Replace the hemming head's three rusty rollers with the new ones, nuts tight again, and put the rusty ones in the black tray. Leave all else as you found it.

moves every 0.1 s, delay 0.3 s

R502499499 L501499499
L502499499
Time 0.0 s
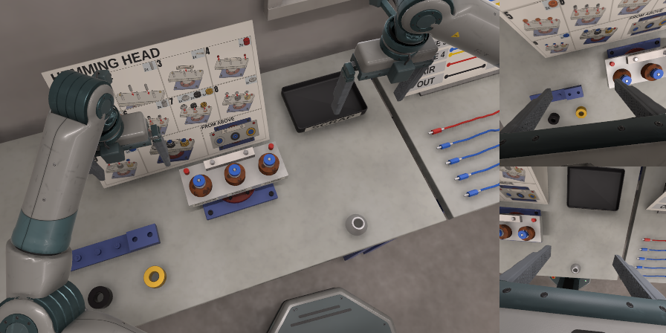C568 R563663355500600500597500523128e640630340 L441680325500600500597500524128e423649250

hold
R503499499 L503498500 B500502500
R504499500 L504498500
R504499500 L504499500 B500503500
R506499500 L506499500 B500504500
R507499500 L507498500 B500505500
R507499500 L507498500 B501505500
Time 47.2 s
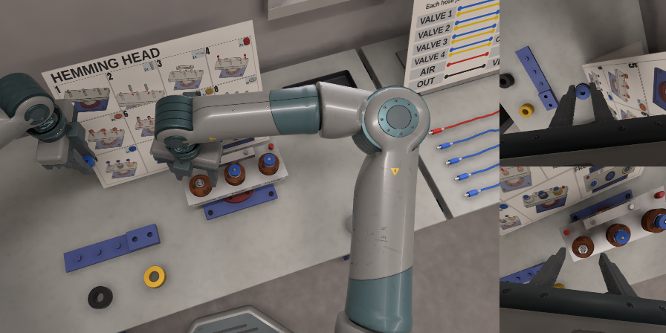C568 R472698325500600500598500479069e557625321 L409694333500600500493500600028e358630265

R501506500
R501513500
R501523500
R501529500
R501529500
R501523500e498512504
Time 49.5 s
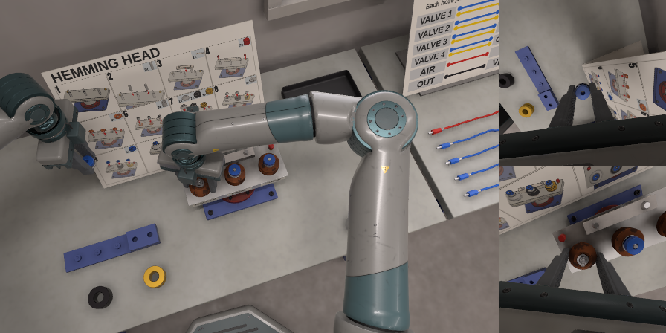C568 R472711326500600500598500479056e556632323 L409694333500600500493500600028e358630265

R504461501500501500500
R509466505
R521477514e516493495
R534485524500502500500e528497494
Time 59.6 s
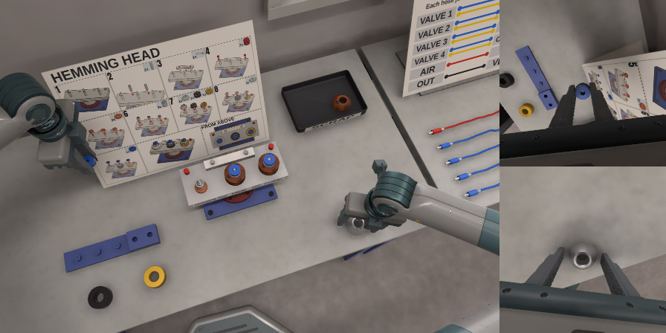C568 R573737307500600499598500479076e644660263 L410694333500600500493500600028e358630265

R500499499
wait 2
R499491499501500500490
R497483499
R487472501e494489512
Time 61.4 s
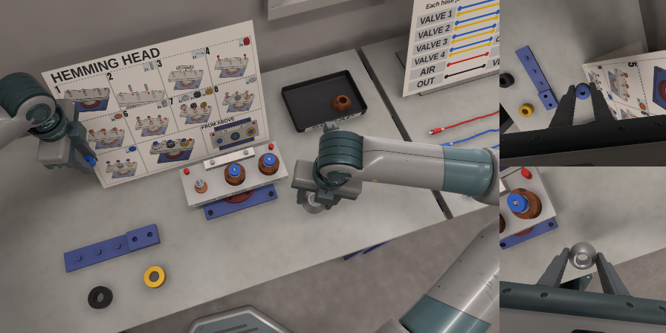C568 R537703314500600500598500479056e619637294 L410694333499600500493500600028e358630265

R439468510e441474525
R437472510e439477522
R436477510e437481520
R434485510e436486518
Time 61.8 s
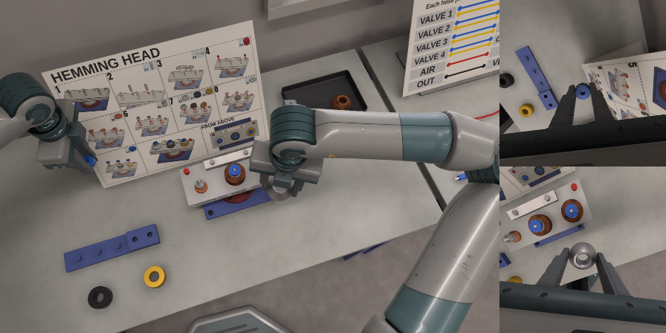C568 R516690318501600500598499479056e600626306 L410694333500600500493500600028e358630265

R435494510e436492517
R441511510e442503516
R450527509e451512515
R466543506
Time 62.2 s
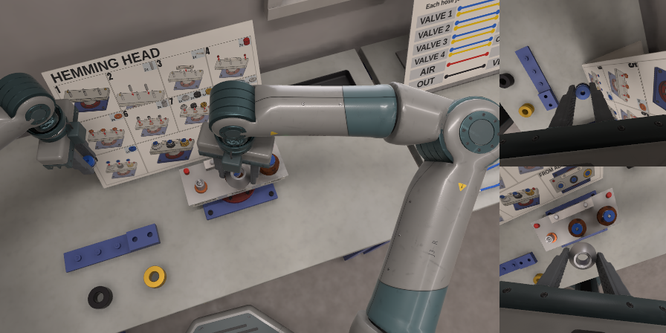C568 R490681322501600500598499479056e571617315 L410694333500600500493500600028e358630265

R481549503
R494544501
R500533500
R501518499
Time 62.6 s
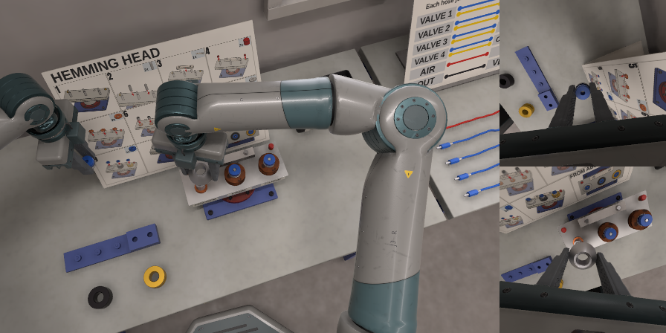C568 R474689325501600500598499479056e558620319 L409694333500600500493500600028e358630265

hold
hold
hold
hold
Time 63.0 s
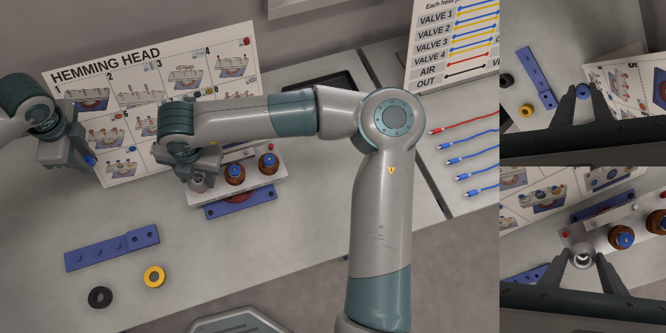C568 R472703326500600500598500479056e557628322 L410694333500600500493500600028e358630265

hold
hold
R502498499
hold
R502498499
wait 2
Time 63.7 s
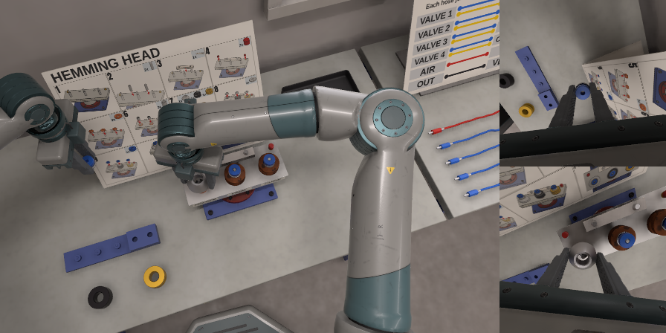C568 R472703326500600500598500479056e557628322 L409694333500600500493500600028e358630265

R501499499
hold
R500501499
R500503499
R500505499
R501505499
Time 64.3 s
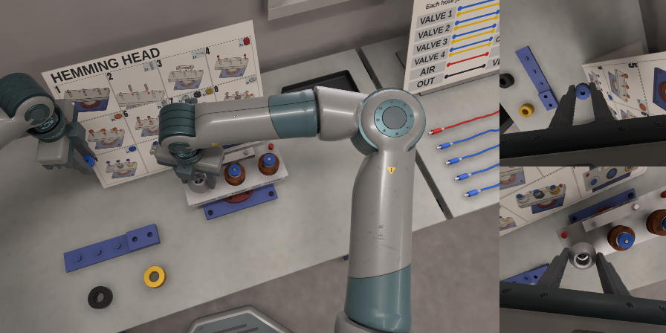C568 R472704326500600500598500479056e557628322 L409694333500600500493500600028e358630265

R501505498
R501505498
R501505499
R501505499
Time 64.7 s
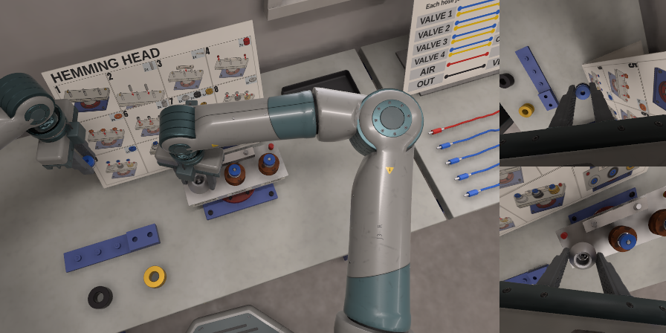C568 R472706326500600500598500479056e557629322 L409694333500600500493500600028e358630265

R501505499
R500505499
R500505499
R500505499e499503501
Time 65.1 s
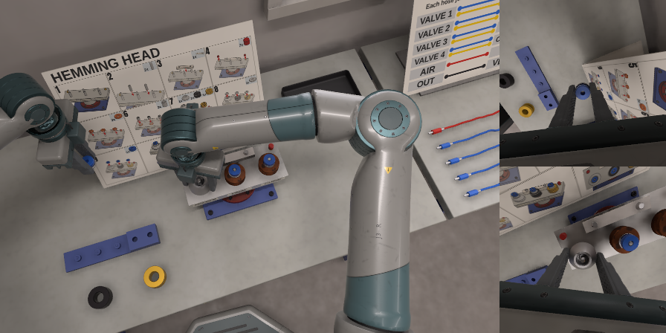C568 R472708326500600500598500479056e557631322 L409694333500600500493500600028e358630265

R501505499e499503501
R501503499e499503501
Re498503501
hold
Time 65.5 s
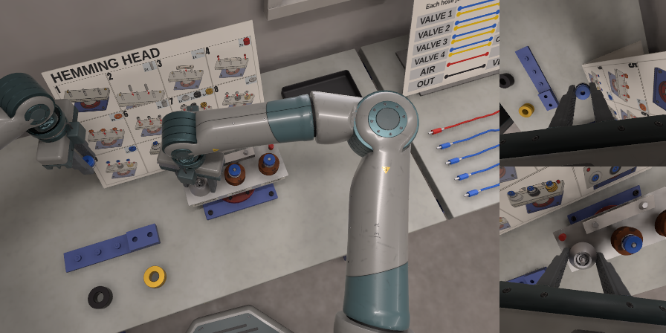C568 R472711326500600500598500479056e556632323 L409694333500600500493500600028e358630265

hold
R501500499500500500514
hold
hold
hold
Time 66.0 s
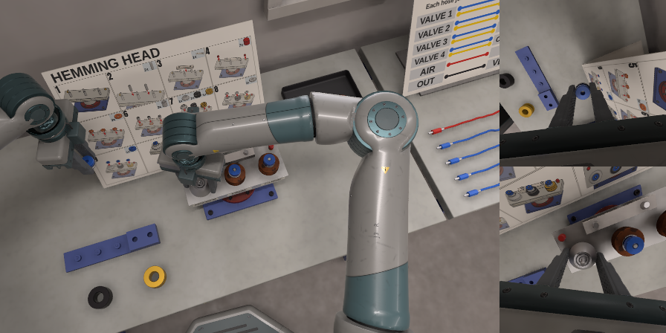C568 R472711326500600500598500479056e556632323 L409694333500600500493500600028e358630265

R500495499
R500486499
R500474499
R501465499
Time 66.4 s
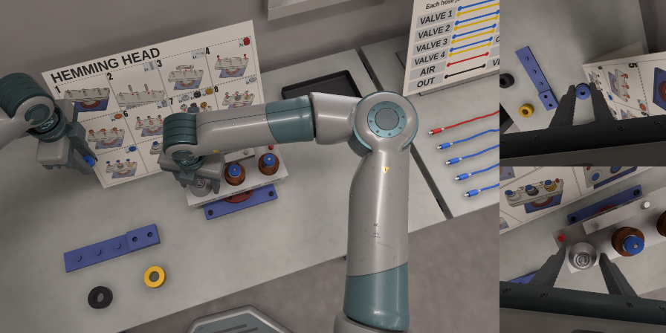C568 R472711326500600500598500479070e556632323 L409694333500600500493500600028e358630265

R506463499e505482494
R513469501e512486494
R527478505e525491493
R543485508e540498492
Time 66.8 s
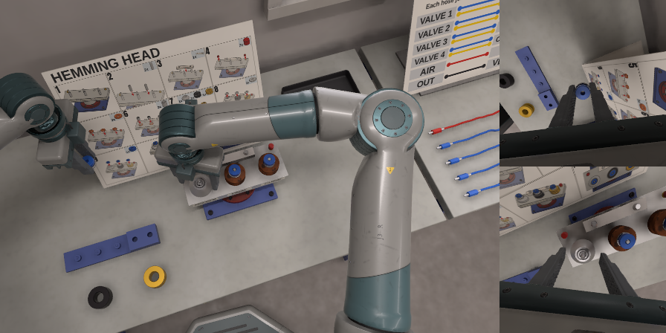C568 R472703326500600500598500479070e557629322 L409694333500600500493500600028e358630265

R556490511e552502489 L506498499
R564493512e558507487 L514498498500501500500
R567495513e559509484 L528497496
R567497513e557511482 L543497494500502500500
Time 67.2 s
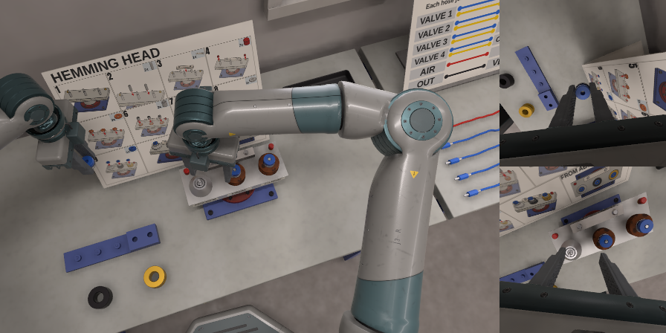C568 R483695328500600500598500479070e565624319 L409694333500600500493500600028e358630265

R567498513e555512479 L556497492500503500500
R567499512e552513477 L563497492500503499500
R567499512e549514476 L567497491500503499500
R566500512e546514475 L567498491500503499500
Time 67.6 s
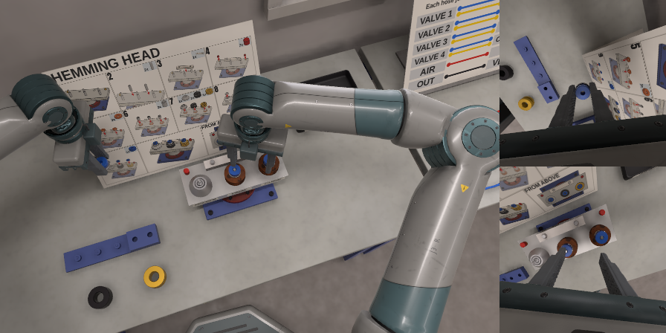C568 R506694333499600500598501479070e587627313 L420694332500600500494500600028e361629268

R565500513e543515474 L567499490500503500500
R565500513e540515473 L567501490500503500500
R564500512e536515473 L564504491500503499500
R562500511e532514474 L559507492500503499500
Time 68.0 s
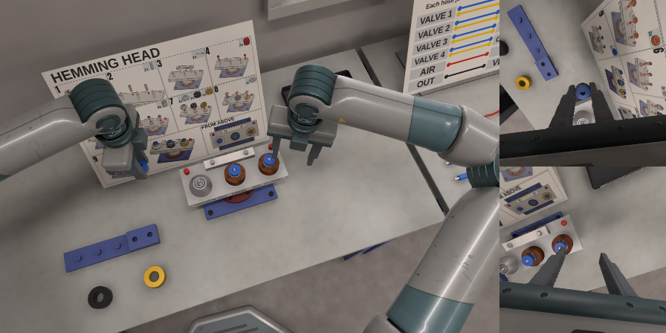C568 R530694338499600500598501479070e606632304 L444693329500600500498500600028e374626277

R553500510e524511479 L546510493
R539500507 L530513495501502499500
R524500504 L514512497
R511499501 L504508498
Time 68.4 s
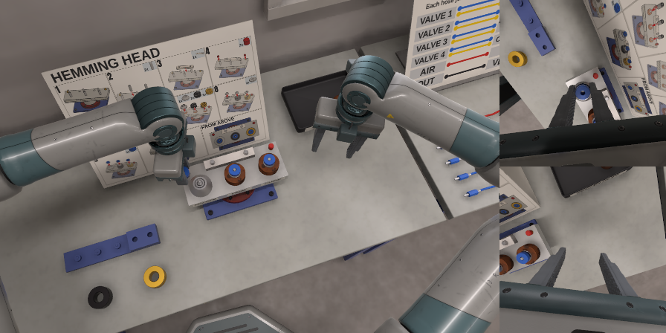C568 R553694342499600500598501479070e620637294 L467695326500600500502500600028e390624285

hold
hold
hold
hold
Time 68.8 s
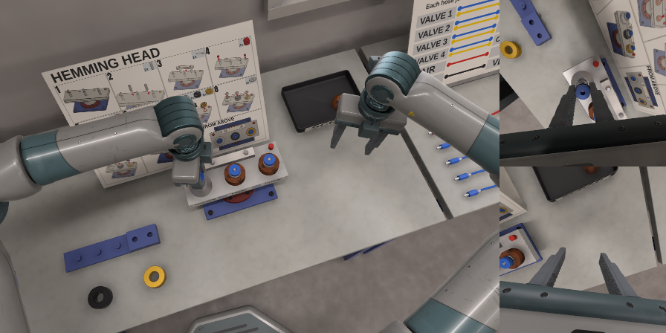C568 R562695344500600500598500479070e625640289 L472699326500600500503500600028e396626287

hold
R498498499
R497498499
hold
hold
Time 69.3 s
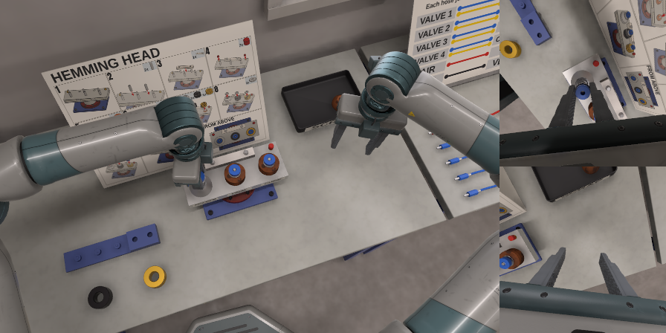C568 R562695344500600500598500479070e625640289 L473699325500600500503500600028e396626288

hold
R499499498
L498499499
L497500499499500501500
L497503498
L499505498
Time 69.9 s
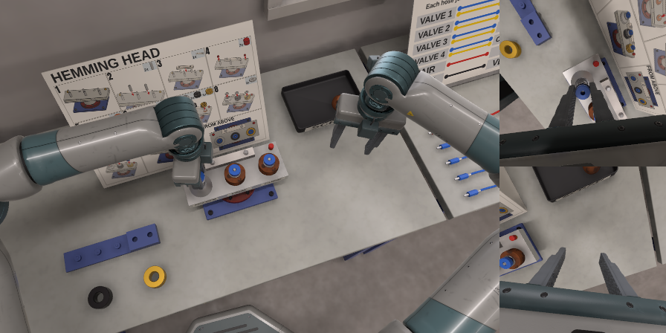C568 R561694344500600500598500479070e625639289 L472699326500600500503500600028e396626288

L499506498
L499506499
L499506499
L499506499
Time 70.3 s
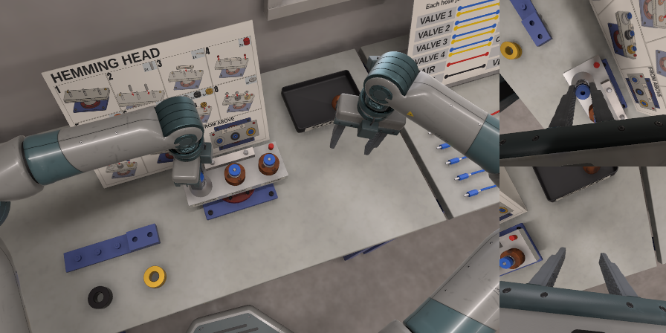C568 R561695344500600500598500479070e625639289 L472700325499600499503501600028e396627288

L499506499
L499506499e501502501
L499506499
L499505498
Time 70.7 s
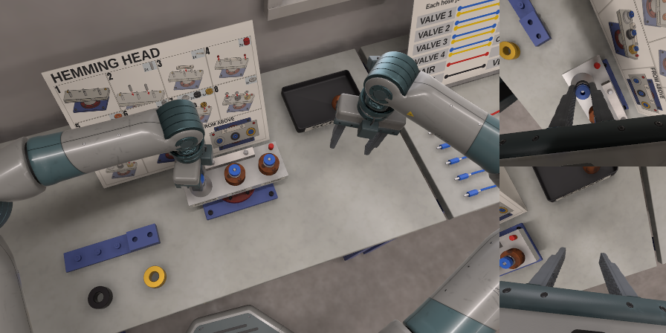C568 R561694344500600500598500479070e625639289 L472703325499600499503501600028e396628288

hold
hold
hold
hold
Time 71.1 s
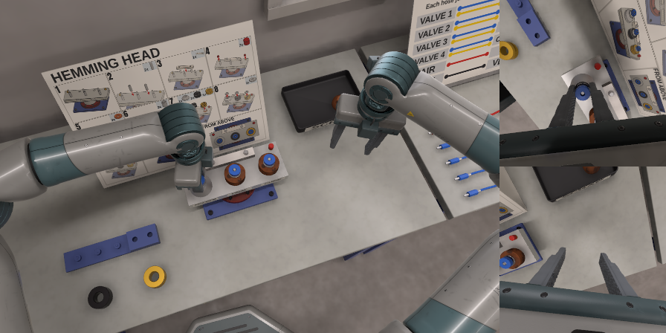C568 R561694344500600500598500479070e625639289 L472705325499600499503501600028e396629288

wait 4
L498500498500500500515
L498500498500500500510
hold
L500499499
L500497499
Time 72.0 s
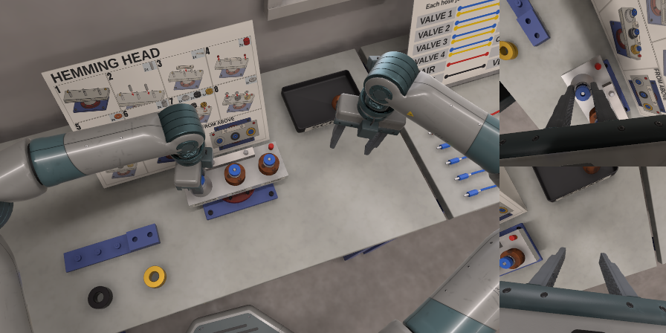C568 R561695344500600500598500479070e625639289 L472705325499600499503501600043e396629288

L500494499501500499500
L500491499
L500492499
L500494499
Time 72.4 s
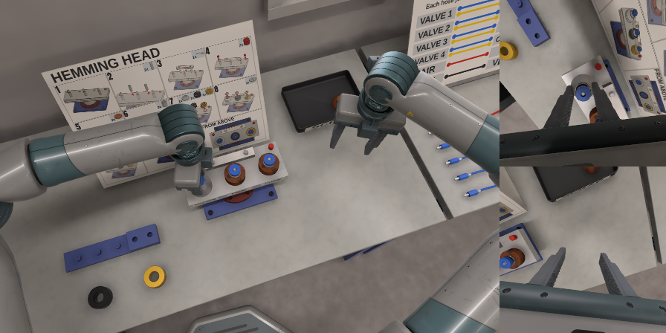C568 R561695344500600500598500479070e625639289 L472705325499600499503501600038e396629288

hold
hold
L499499499500500500484
hold
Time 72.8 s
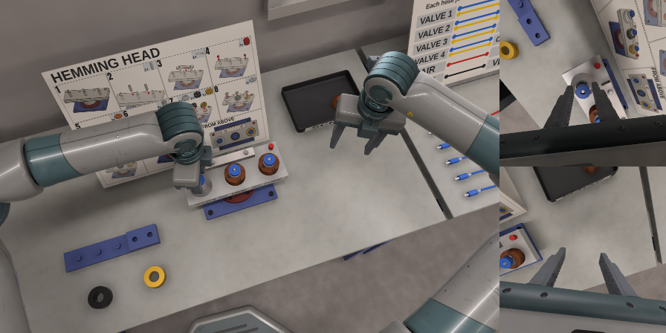C568 R561694344500600500598500479070e625639289 L472703325500600500503500600038e395628288

hold
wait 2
L500499499500505500494
L500500499500513500500
L500500499500530500500
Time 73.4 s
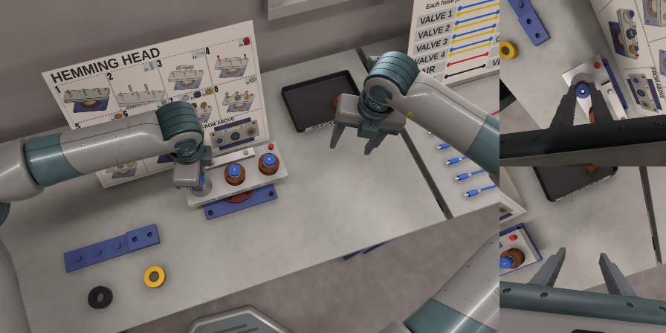C568 R561694344500600500598500479070e625639289 L472703325500600500503500600026e395628288

L500500499500546500500
L499500498500557500500e500513504
L499500498500562500500
L499500498500563500500
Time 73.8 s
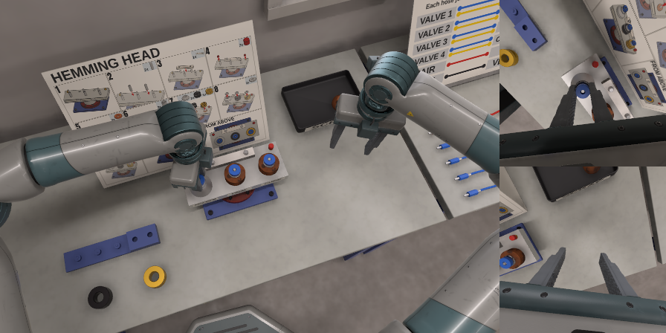C568 R561694344500600500598500479070e625639289 L472703325500600500519500598026e395629288

L499500498500563500500e501513504
L499500498500563500500
L499500498500563500500
L499500498500563500500
